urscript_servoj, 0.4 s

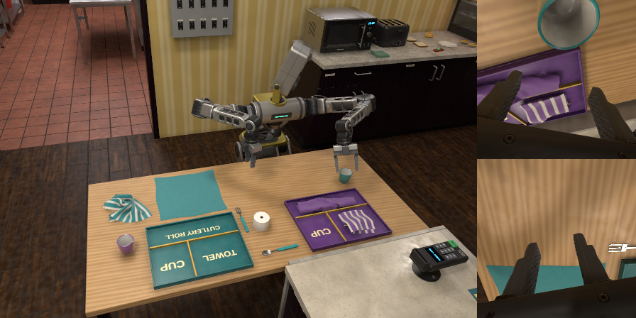R joints 140 54 -124 102 -62 93 -59, 409 -281 157, 0 0 -100, 99 17 0, 40. L joints 118 43 -107 105 84 -74 34, 522 178 113, 48 2 -88, 42 87 25, 78. Torso joints 289. Base. Camera 1708 -798 1178, -77 27 -58, 30 95 4
servoj([2.4426, 0.9459, -2.1589, 1.7879, -1.0809, 1.6316, -1.0297]) # right
rq_move(163) # right
servoj([2.0513, 0.7504, -1.8717, 1.8400, 1.4602, -1.2879, 0.5996]) # left
rq_move(74) # left
set_torso([0.289])
set_base([0.000, 0.000, 0.0000])

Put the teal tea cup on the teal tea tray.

servoj([2.0667, 0.8528, -1.8522, 1.9618, 1.4868, -1.3365, 0.8683]) # left
rq_move(56) # left
set_base([0.000, 0.000, -0.0003])
